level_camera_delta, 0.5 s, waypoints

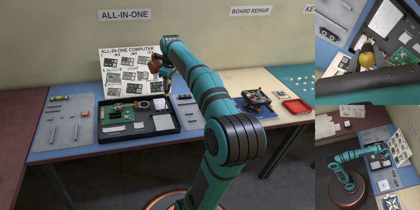R 71 601 855, 0 100 0, -52 0 -85, 31. Camera 786, 2 65 76, 100 -3 0

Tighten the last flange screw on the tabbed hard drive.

R501500505500362500491
